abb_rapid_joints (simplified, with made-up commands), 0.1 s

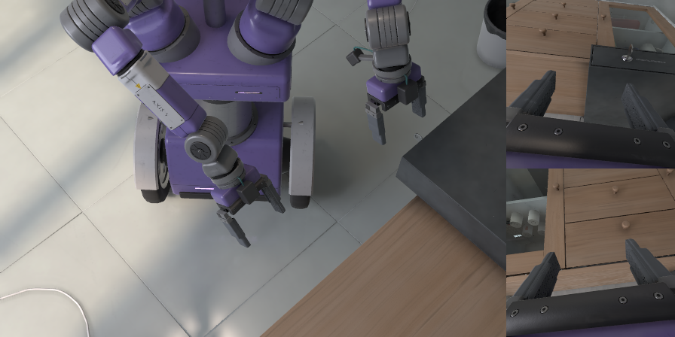R joints -14 50 18 99 -68 15 32, 523 139 142, 40 47 -79, -76 65 0, 94. L joints -9 -7 -25 115 -38 50 39, 365 404 293, 26 22 -94, -64 77 0, 94. Torso joints 42. Camera 1111 191 1410, -49 -5 -87, -6 100 -3
T_ROB_R: MoveAbsJ [-13.7,50.0,18.1,99.4,-67.9,14.7,32.4], v10, fine, tool0;
T_ROB_R: g_MoveTo 94.0;
T_ROB_L: MoveAbsJ [-8.5,-7.0,-25.4,115.3,-38.0,50.4,39.2], v10, fine, tool0;
T_ROB_L: g_MoveTo 94.0;
Set_torso [42.1];

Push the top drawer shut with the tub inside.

Stop;
